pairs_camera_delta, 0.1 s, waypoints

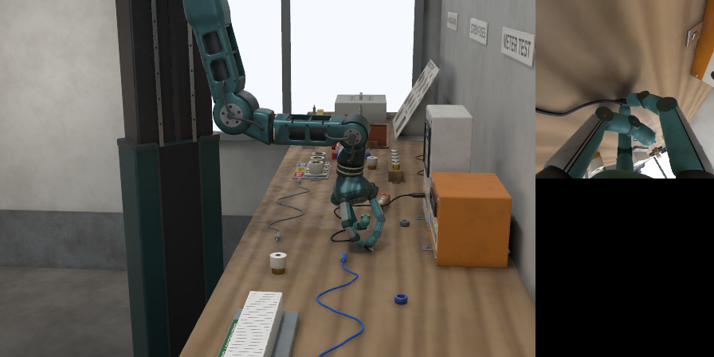R 209 139 1545, 19 95 -23, 31 -28 -91, 20, tips 0 30 105, 10 6 149, -11 6 150. Base. Camera 1398, -2 -97 -25

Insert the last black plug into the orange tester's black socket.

position x=-1 y=-28 z=-7 rotation rx=+0.0 ry=+0.0 rz=+0.1 grip=-3 thumb thumb_x=+0 thumb_y=+0 thumb_z=+1 index index_x=-19 index_y=-11 index_z=-13 middle middle_x=+19 middle_y=-11 middle_z=-13 | base forward=+0 left=+0 turn_left=+0.0
